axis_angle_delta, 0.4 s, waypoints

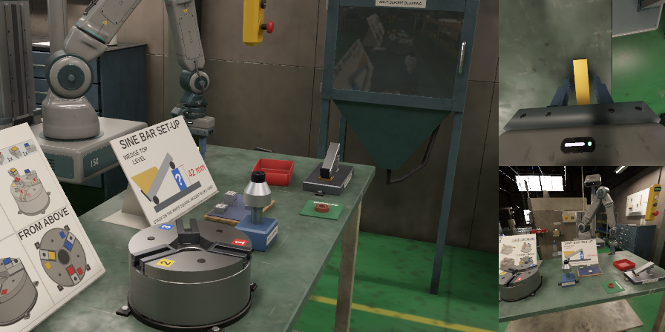R 307 237 20, -1 0 -100, -100 7 1, 42. Base. Camera 1013 -1319 519, -31 90 -29, 94 33 4

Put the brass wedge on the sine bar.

position: 0.0 0.0 -0.3; rotation: 0.60 -0.78 -0.19 0.1; gripper: 0.2
base: 0.0 0.0 0.0
